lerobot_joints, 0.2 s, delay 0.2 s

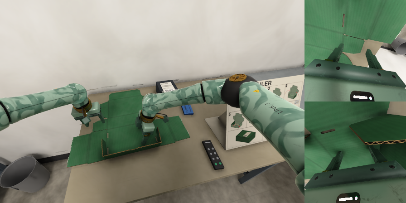R joints 87 20 -112 81 109 -60 -16, 496 -52 17, 0 26 -97, -100 -2 0, 80. L joints 90 22 -108 62 114 -74 62, 599 168 52, 9 -6 -99, -1 100 -6, 68. Torso joints 346. Base. Camera 142 -20 568, 71 -17 -68, -24 -97 0
{"right_j1.pos": 87.1, "right_j2.pos": 20.1, "right_j3.pos": -111.8, "right_j4.pos": 80.8, "right_j5.pos": 109.5, "right_j6.pos": -59.8, "right_j7.pos": -16.3, "right_grip.pos": 73, "left_j1.pos": 89.8, "left_j2.pos": 21.9, "left_j3.pos": -108.3, "left_j4.pos": 62.4, "left_j5.pos": 113.7, "left_j6.pos": -73.8, "left_j7.pos": 62.2, "left_grip.pos": 62, "t1.pos": 346.3, "forward.pos": 0.0, "left.pos": 0.0, "turn_left.pos": 0.0}

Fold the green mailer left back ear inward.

{"right_j1.pos": 86.2, "right_j2.pos": 19.8, "right_j3.pos": -111.9, "right_j4.pos": 80.0, "right_j5.pos": 108.9, "right_j6.pos": -59.2, "right_j7.pos": -16.8, "right_grip.pos": 73, "left_j1.pos": 89.1, "left_j2.pos": 21.4, "left_j3.pos": -108.4, "left_j4.pos": 60.9, "left_j5.pos": 113.6, "left_j6.pos": -72.9, "left_j7.pos": 61.4, "left_grip.pos": 62, "t1.pos": 345.9, "forward.pos": 0.0, "left.pos": 0.0, "turn_left.pos": 0.0}
